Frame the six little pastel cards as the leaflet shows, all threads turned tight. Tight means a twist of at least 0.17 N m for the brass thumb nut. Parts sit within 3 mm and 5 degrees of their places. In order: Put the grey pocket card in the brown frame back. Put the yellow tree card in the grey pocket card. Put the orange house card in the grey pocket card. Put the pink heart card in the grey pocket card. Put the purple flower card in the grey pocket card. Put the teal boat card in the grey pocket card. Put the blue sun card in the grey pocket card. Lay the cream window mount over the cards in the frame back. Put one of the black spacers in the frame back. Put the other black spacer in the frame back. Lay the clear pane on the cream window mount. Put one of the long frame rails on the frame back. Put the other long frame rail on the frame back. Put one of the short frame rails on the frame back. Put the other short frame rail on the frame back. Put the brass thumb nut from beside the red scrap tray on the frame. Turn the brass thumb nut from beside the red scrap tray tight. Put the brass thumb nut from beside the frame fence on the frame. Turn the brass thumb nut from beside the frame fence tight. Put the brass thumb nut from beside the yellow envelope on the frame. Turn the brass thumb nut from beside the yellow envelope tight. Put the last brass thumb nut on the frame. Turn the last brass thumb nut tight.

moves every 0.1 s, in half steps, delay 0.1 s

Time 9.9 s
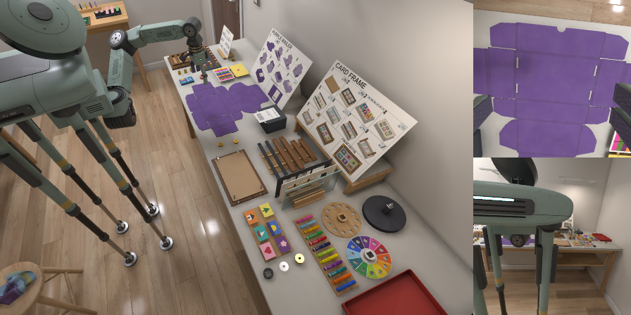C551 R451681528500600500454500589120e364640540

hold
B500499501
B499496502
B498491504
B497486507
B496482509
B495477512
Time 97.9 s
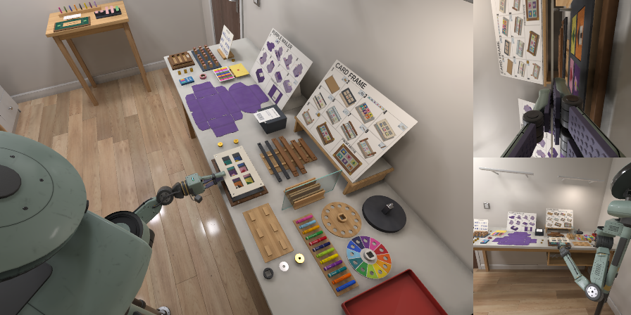C551 R479720405593499538501600500001e358742322

R502500501
hold
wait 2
R500502500
R500504500
R500506500
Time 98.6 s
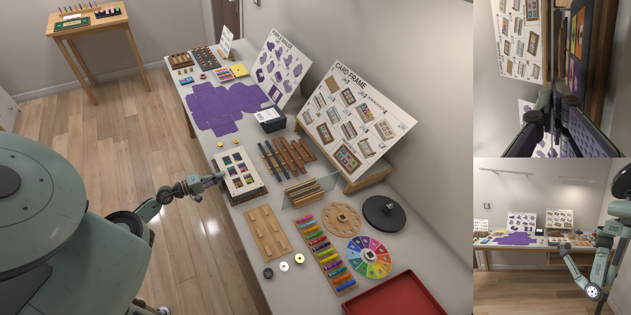C551 R479721405593499538501600500001e358742322

R500508500
R500500500
hold
hold
hold
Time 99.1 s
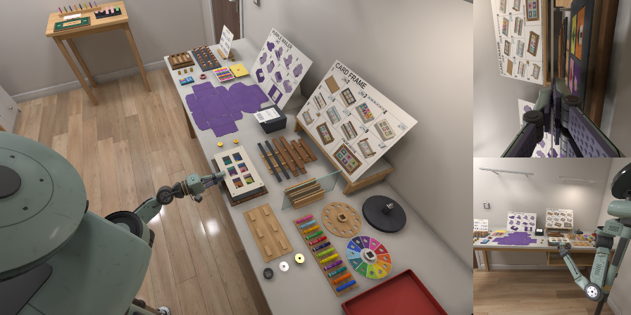C551 R479721405593499538501600500001e358742322

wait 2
R501500503
R503500504
R504500502
R502500496
R498500495
R495500496
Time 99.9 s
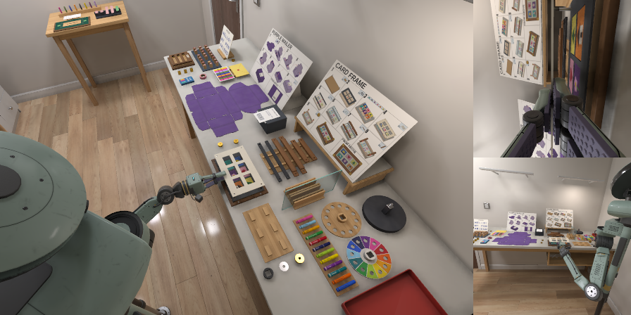C551 R480721405593499538501600500001e358742323

R494500499
R496500505
R499500506
R503500504
hold
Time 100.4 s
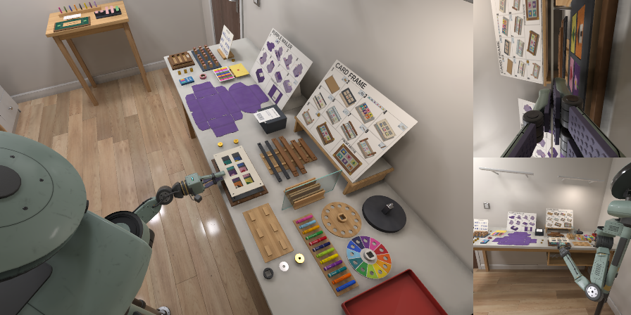C551 R479720405593499538501600500001e358742322

R502500496
hold
hold
hold
R500502500
R500504500
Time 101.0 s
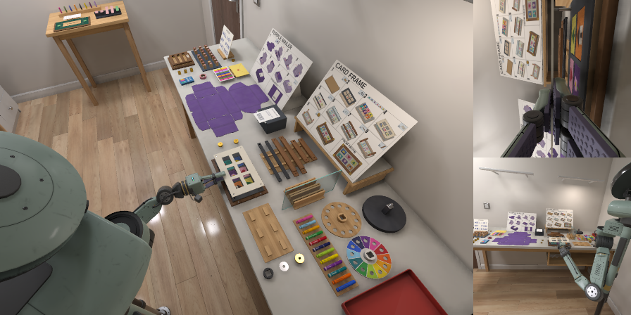C551 R479721405593499538501600500001e358742322

R500506500
R500506500
R500504500
hold
hold
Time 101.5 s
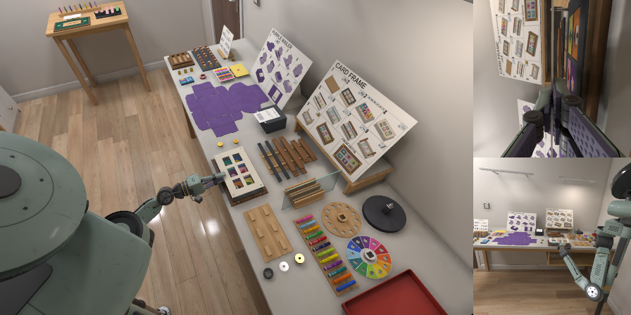C551 R479722405593499538501600500001e358742321

hold
R500502500
R501508503
R501510503499500502500
R499508502
R496504500
R496504498
